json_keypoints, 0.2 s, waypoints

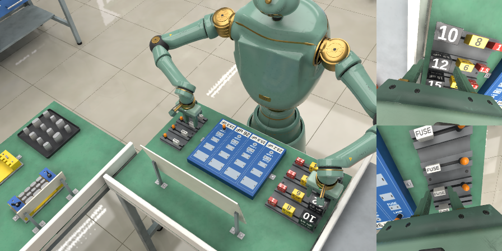R 413 -236 50, -1 0 -100, -5 -100 0, 40. L 510 405 88, -1 0 -100, -6 -100 0, 73. Base. Camera 1229 506 1333, -47 -44 -76, -57 81 -12
{"right": {"points": [414.3, -236.5, 169.9, 414.8, -206.1, 50.0, 411.9, -266.5, 49.9]}, "left": {"points": [510.4, 405.5, 208.3, 507.1, 358.8, 88.3, 512.2, 451.7, 88.2]}, "base": [0.0, 0.0, 0.000]}

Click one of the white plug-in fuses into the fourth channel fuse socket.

{"right": {"points": [414.0, -235.2, 156.5, 414.5, -204.7, 36.5, 411.6, -265.1, 36.4]}, "left": {"points": [510.2, 405.6, 208.1, 507.1, 358.9, 88.2, 512.3, 451.7, 87.9]}}
